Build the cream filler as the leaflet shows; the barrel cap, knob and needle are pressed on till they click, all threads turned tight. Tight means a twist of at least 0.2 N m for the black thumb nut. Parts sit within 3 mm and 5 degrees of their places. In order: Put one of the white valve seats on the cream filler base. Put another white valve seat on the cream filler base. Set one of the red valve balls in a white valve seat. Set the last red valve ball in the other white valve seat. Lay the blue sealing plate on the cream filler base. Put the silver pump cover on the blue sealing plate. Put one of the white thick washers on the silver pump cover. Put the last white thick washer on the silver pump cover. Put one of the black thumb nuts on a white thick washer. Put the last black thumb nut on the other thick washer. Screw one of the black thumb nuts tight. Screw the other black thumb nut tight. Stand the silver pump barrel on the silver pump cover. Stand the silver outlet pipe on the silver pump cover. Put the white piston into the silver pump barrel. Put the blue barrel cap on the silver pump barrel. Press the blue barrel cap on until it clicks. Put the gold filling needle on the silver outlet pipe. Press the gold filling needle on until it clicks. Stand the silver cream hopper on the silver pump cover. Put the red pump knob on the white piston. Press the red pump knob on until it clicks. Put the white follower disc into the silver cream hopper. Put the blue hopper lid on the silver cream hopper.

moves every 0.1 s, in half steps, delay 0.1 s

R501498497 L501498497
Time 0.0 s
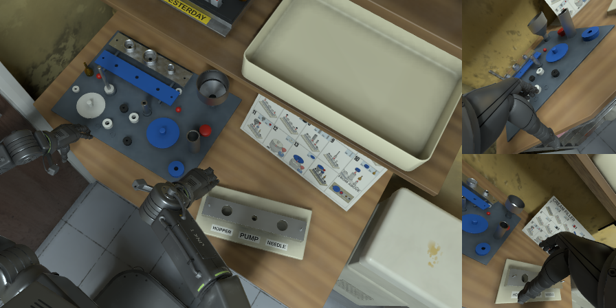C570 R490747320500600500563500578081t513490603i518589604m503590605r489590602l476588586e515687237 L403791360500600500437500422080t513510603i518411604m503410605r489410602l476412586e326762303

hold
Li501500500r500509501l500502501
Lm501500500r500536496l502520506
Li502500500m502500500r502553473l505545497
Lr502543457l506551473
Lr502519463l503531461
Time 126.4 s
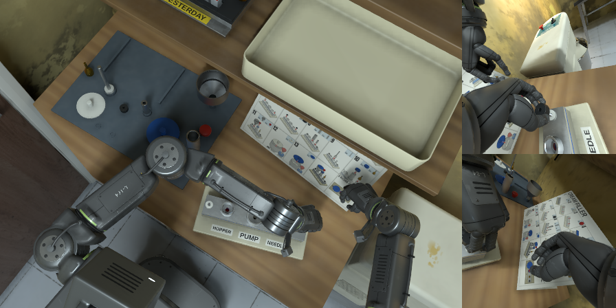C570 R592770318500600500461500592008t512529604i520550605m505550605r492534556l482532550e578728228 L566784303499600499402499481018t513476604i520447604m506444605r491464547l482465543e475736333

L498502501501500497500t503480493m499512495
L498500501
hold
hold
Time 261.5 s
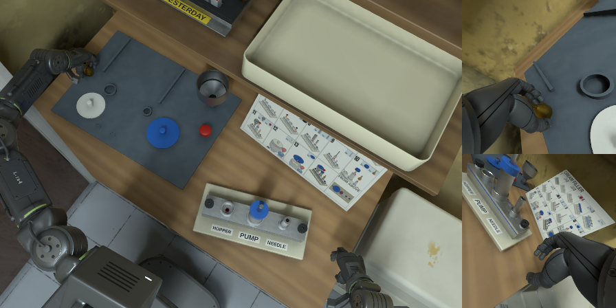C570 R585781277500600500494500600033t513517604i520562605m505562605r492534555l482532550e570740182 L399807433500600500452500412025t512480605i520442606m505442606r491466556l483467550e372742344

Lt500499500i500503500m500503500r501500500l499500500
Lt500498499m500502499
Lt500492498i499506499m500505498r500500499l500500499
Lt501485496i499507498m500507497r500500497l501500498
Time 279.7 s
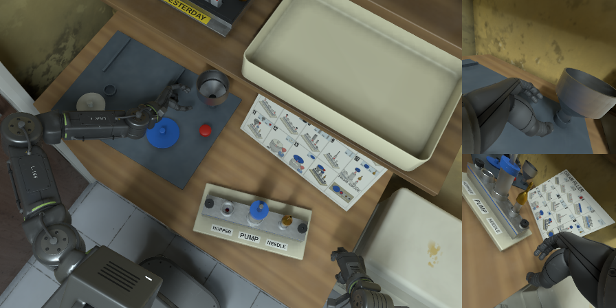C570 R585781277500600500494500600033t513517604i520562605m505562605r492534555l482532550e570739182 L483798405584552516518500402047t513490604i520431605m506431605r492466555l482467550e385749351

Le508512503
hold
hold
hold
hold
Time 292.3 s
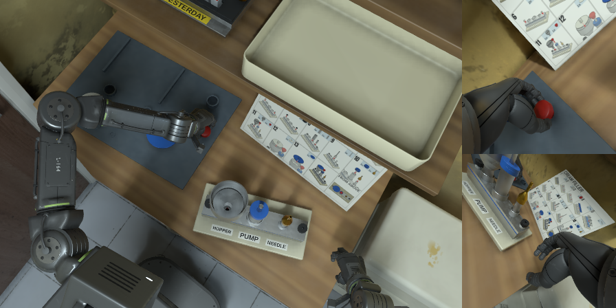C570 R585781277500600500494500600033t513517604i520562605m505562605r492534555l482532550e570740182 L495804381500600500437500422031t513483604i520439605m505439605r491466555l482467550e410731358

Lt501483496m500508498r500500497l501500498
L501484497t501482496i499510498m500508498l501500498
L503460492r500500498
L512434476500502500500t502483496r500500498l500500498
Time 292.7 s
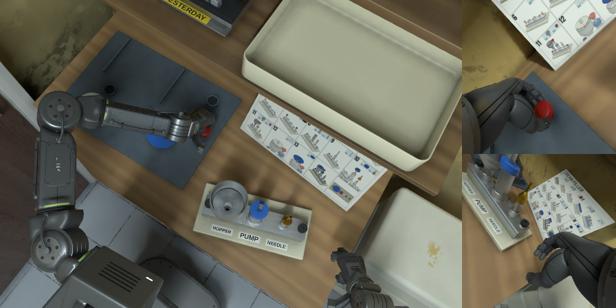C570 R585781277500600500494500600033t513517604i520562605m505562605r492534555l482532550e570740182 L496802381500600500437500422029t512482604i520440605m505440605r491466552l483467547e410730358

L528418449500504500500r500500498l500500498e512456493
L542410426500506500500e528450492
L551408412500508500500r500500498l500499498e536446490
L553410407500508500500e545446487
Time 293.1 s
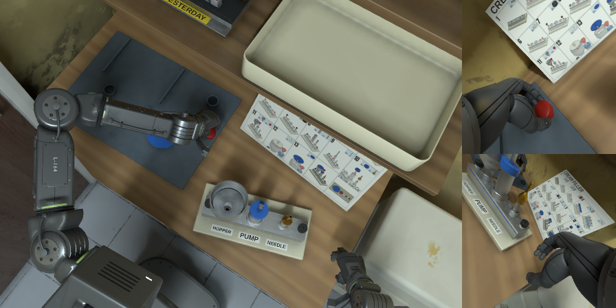C570 R585781277500600500494500600033t513517604i520562605m505562605r492534555l482532550e570740182 L502788371500600500435500424029t512482604i520440605m505440605r492466550l482467545e413722357

L554410406500508500500e551446485
L555412408500508500500m500508497r500499498l500499499e556446482
L558412408500508500500e560446477
L560414407499508498500e565448473
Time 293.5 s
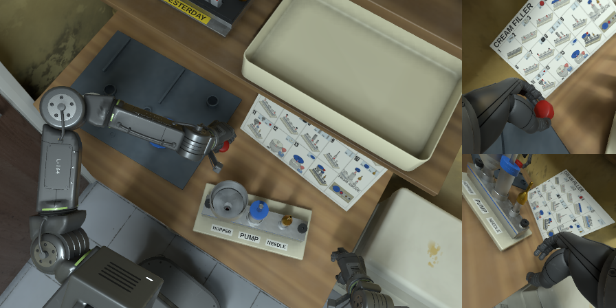C570 R585781277500600500494500600033t513517604i520562605m505562605r492534555l482532550e570740182 L511773356500600500432500427029t513482604i520440605m505440605r492465548l482466543e422713354

L562416407499508498500e567450469
L560422403500508500500e570452465
L558426399498508501500e572454460
L554430392498508501500e570442448
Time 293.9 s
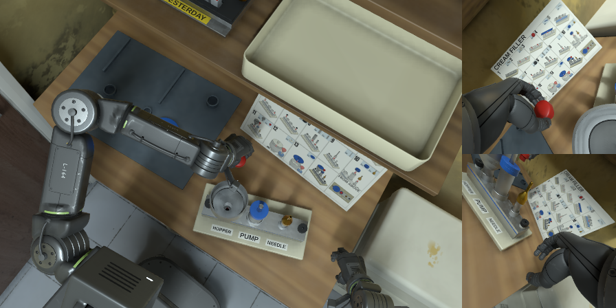C570 R585781277500600500494500600033t513517604i520562605m505562605r492534555l482532550e570740182 L522760340500600500429500430029t513482604i520440605m505440605r492465548l482466543e433704348

L550434388499508498500e564436437
L543436385499508498500e560436430
L538440383499506498500e554434422
L530460398500506500500e547448430
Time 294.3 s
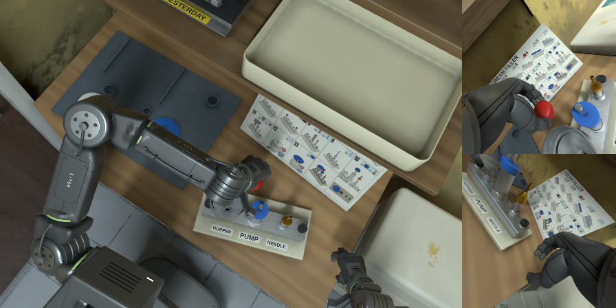C570 R585781277500600500494500600033t513517604i520562605m505562605r492534555l482532550e570740182 L530749321500600500426500433029t513482604i520440605m505440605r492465548l482466543e443694337

L519492429
L509514461
hold
hold
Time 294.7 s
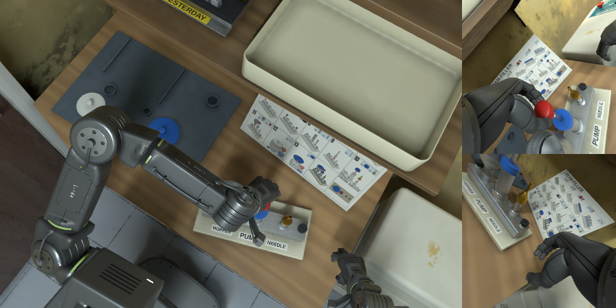C570 R585781277500600500494500600033t513517604i520562605m505562605r492534555l482532550e570740182 L533749312500600500425500434029t513482604i520440605m505440605r492465548l482466543e448690331

L495502498499500498500
hold
L496498497
hold
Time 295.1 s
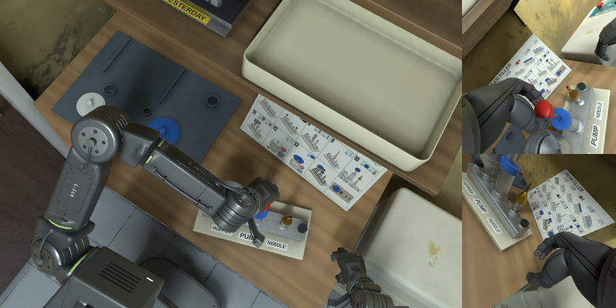C570 R585781277500600500494500600033t513517604i520562605m505562605r492534555l482532550e570740182 L533749312500600500425500434029t513482604i520440605m505440605r492465548l482466543e448690331

hold
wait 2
L496504502
L497510504
L497514504
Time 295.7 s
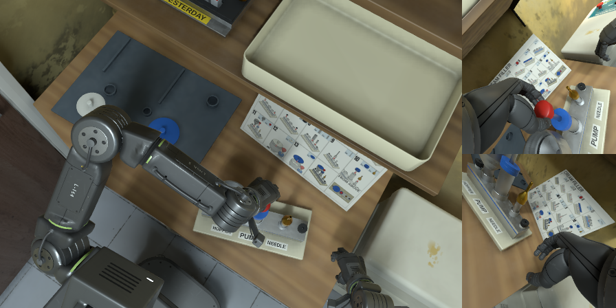C570 R585781277500600500494500600033t513517604i520562605m505562605r492534555l482532550e570740182 L533749312500600500425500434029t513482604i520440605m505440605r492465548l482466543e448690331

L499514503
L498514501
L497512499
L496512500
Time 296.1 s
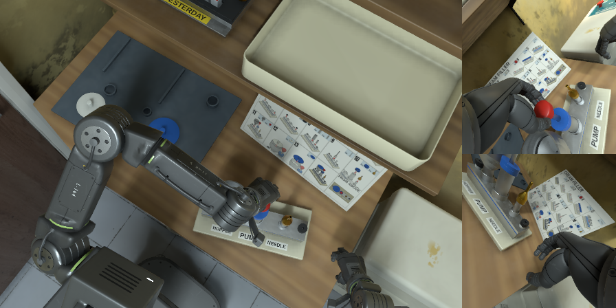C570 R585781277500600500494500600033t513517604i520562605m505562605r492534555l482532550e570740182 L533752312500600500425500434029t513482604i520440605m505440605r492465548l482466543e449691332

L496512500
hold
hold
hold
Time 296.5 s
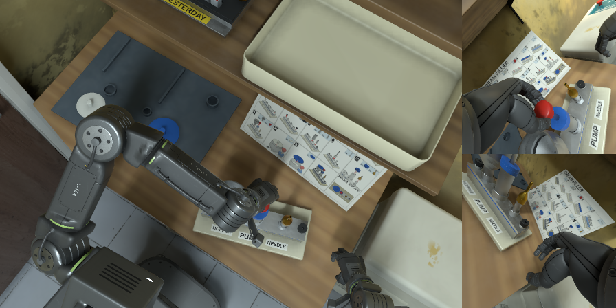C570 R585781277500600500494500600033t513517604i520562605m505562605r492534555l482532550e570740182 L533754312500600500425500434029t513482604i520440605m505440605r492465548l482466543e449692332

hold
Lt501487497i499507498m500506498r500499499
L497496499t500495499i500502499m500502499r500499500
Lt500501500i500499500m500499500r500501500
L497494499t500501500i500499500m500499500r500501500
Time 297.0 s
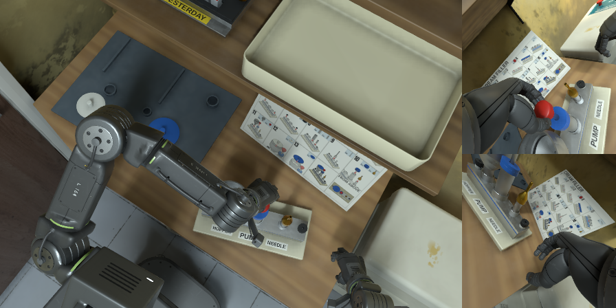C570 R585781277500600500494500600033t513517604i520562605m505562605r492534555l482532550e570740182 L533754312500600500425500434031t512483604i520439605m505439605r492465548l482466543e449692332

L497490499t500502500i500498500m500498500
L496484500t501500500i500499500m500499500
L496478500t500502500i500497500m500497500
L496476500t500497500i500502500m500502500r500501508l501502507
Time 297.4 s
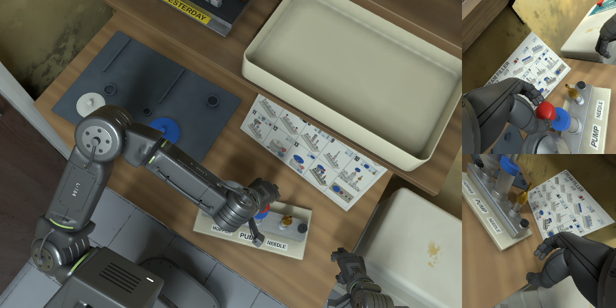C570 R585781277500600500494500600033t513517604i520562605m505562605r492534555l482532550e570740182 L533752312500600500425500434035t513485604i520437605m505437605r492466547l482466543e449691332

L497480499t500491500i500509500m500509500
L497486499t500488500i500512500m500512500
Lt500489500i500511500m500511500
L497498499t500495499i499503499m500502499
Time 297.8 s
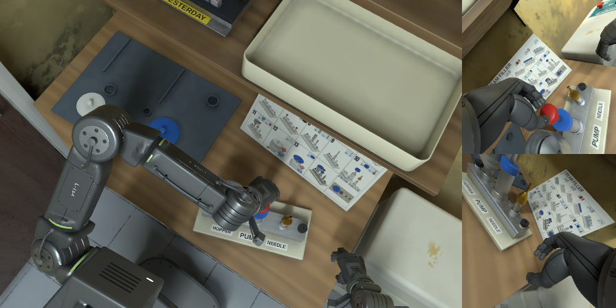C570 R585781277500600500494500600033t513517604i520562605m505562605r492534555l482532550e570740182 L533749312500600500425500434013t513474604i520448605m505448605r492467555l482468550e448691331

Lt502482493i498509497m500508496r500499498l500499499
L497502499t500498500i500502500m500502500r500499500l500499500
L496502500t501491497i499505499m500505499r500500499l500500499
L496504500t502481490i498511495m499510495r500500498l500500498
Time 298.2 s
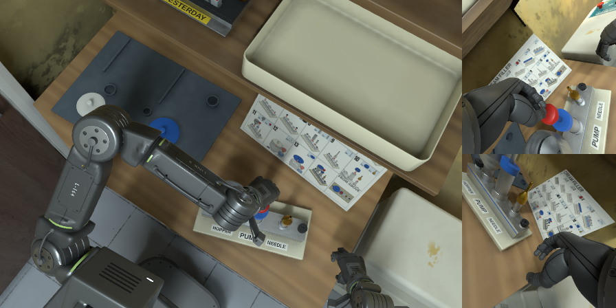C570 R585781277500600500494500600033t513517604i520562605m505562605r492534555l482532550e570740182 L533750312500600500425500434000t513465602i519453604m505453604r492466555l482467550e448691331

Lt499504502i500499501m500499501r500500501l500500501
L497502499t500502501i501500500m501499501r500500498l500500498
L497502499t500509504i501497501m501495503r500500502l500500501
L497502499l500500501
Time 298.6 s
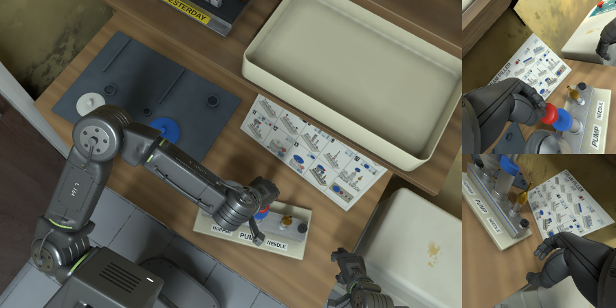C570 R585781277500600500494500600033t513517604i520562605m505562605r492534555l482532550e570740182 L533750312500600500425500434000t513465603i520453604m505454604r492466553l482467548e448691332

L497504499e503496496
L497506499
L497510499t500502500
L496516500
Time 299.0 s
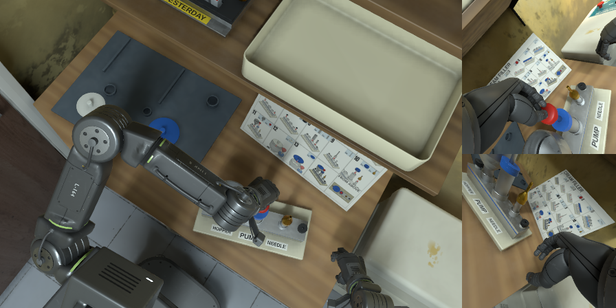C570 R585781277500600500494500600033t513517604i520562605m505562605r492534555l482532550e570739182 L533750312501600500425500434004t513468604i520451605m505451605r492466555l482467550e449690331

L496520500t499503501
L496524500t500502500
L497528499t501493498i499503499m500503499r500500499l500500499
L498530501t502484494i499507497m500507497r500500497l500500498
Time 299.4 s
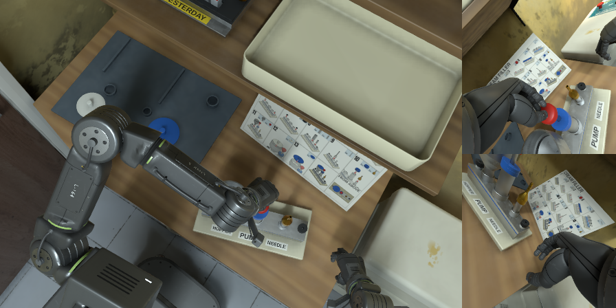C570 R585781277500600500494500600033t513517604i520562605m505562605r492534555l482532550e570739182 L533751312501600500425501434004t513468603i520451605m505452604r492466555l482467550e449691331

L498532501t503476489i498513495m499511495l501500498
Lt504474486i497517493m499510494r500500498l501500498
L496530500t502483490i498511496m500507496r500500498l501500498
Lt503487493i499508498m501504498r500500498
